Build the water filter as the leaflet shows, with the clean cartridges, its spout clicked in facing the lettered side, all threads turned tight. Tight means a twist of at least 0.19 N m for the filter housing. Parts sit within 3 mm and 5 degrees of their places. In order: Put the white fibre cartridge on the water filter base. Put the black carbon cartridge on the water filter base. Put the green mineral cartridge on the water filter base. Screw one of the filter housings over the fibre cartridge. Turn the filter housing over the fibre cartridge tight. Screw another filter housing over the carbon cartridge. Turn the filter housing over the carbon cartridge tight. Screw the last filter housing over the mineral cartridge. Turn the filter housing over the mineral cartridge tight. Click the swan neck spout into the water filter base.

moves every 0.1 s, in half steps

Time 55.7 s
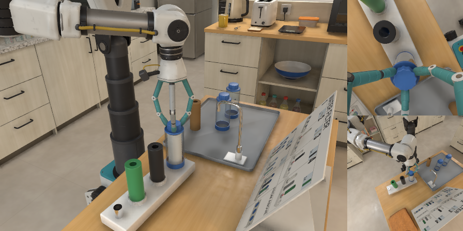C529 R498605428500600500513500599034t500476699i521511699m480512699e413517405

R499498503500636500500
R500498504500634500500e494506501
R501498502500628500500
R501496502500590500500
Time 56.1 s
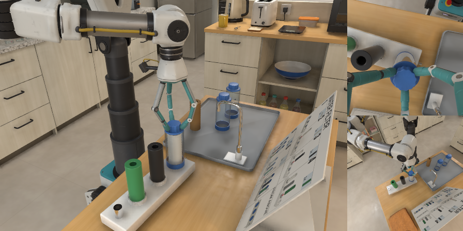C529 R498605428500600500581500559034t500476699i520511699m479512699e413519406

hold
R499496503500514500500
hold
hold
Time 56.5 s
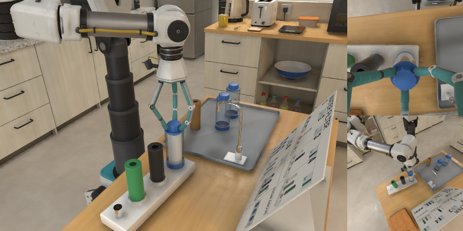C529 R498605428500600500591500542034t500476699i520512699m479512699e413519406

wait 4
R499494503
hold
hold
Rt500505499i493496498m506495498
Rt500500499i500499500m501500500
Rt500499500i501501500m499500500
Rt500499500i501501500m499501500
Rt500498500i501501499m498501499
